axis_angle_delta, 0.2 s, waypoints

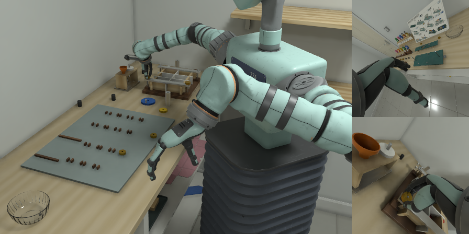R 124 -799 87, 0 0 -100, -68 -74 0, 18, tips 7 24 104, 21 53 105, 5 55 105. L 484 314 361, 0 0 -100, -100 0 0, 81, tips 13 10 103, 18 -89 104, 3 -90 105. Base. Camera 754 893 828, -37 -79 -48, -91 42 2

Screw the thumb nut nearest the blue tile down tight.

right position: 0.1 0.0 0.1; rotation: 0.01 0.01 -1.00 4.5; gripper: 0.2; thumb: 1.7 2.7 -1.2; index: -0.3 -1.3 -0.5; middle: 0.0 -1.5 -0.7
left position: 0.0 0.0 0.0; rotation: -0.94 -0.32 0.14 0.1
base: 0.0 0.0 0.0
